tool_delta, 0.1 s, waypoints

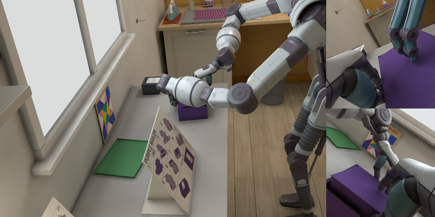R 86 1014 1997, -30 95 -5, -94 -30 -14, 58, tips 21 19 153, 30 98 155, 6 98 154. L -54 1062 1981, 9 98 17, 9 16 -98, 0, tips 21 -49 153, 30 -64 155, 6 -63 154. Base. Camera 1941, -6 48 87, 99 11 0

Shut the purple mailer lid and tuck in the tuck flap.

R498504501498500501485t502519497i500501500m500501500 L504499501500500501500t500498499i500503499m500501500 B500500500
